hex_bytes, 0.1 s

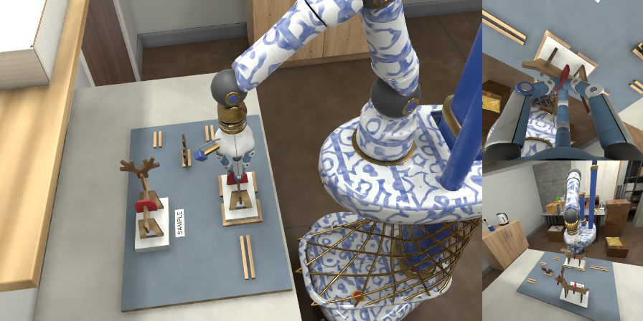R -59 879 717, 0 100 -3, -13 3 99, 2, tips 0 -13 146, 6 4 145, -6 4 145. Base. Camera 1858, -4 76 65, 100 6 0

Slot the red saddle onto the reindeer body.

7FF8007FB800800800FFF8007BF80D84182781A7C082681A800800800
